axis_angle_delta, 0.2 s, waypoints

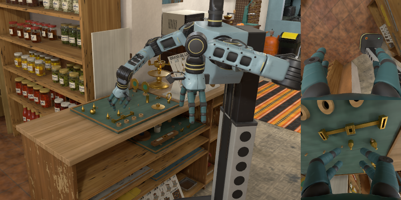R 468 -273 71, 17 -32 -93, 88 47 0, 43, tips 19 -30 131, 19 29 131, -19 29 131, -19 -29 131. L 263 429 335, 0 0 -100, 0 -100 0, 112, tips 19 66 131, 19 -66 131, -19 -66 131, -19 66 131. Base. Camera 552 1350 751, -15 -92 -37, -99 16 1

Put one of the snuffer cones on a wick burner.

right position: 0.3 -0.2 -1.4; gripper: 3.4; thumb: 0.0 0.4 0.0; index: 0.0 -0.5 0.0; middle: 0.0 -0.5 0.0; ring: 0.0 0.5 0.0
left position: 0.0 0.0 0.0; rotation: 0.52 -0.86 0.03 0.1
base: 0.0 0.0 0.0
